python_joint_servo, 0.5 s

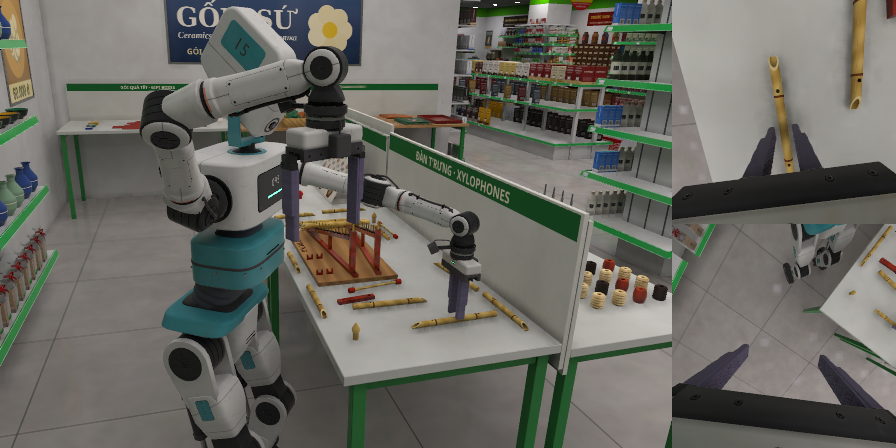R joints -17 138 27 69 -46 106 -145, 420 -430 448, 0 0 -100, 50 87 0, 128. L joints 78 8 -81 35 78 -84 62, 629 145 34, 0 0 -100, -57 82 0, 31. Torso joints 382. Base. Camera 688 -1266 739, -27 91 -31, 96 29 2
right.servo_j([-0.292, 2.416, 0.469, 1.210, -0.809, 1.854, -2.533])
right.gripper.move(0.128)
left.servo_j([1.365, 0.137, -1.418, 0.614, 1.354, -1.474, 1.084])
left.gripper.move(0.031)
torso.move(0.382)
base.move(0.000, 0.000, 0.000)

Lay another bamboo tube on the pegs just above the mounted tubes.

left.servo_j([1.334, 0.113, -1.417, 0.563, 1.341, -1.436, 1.059])
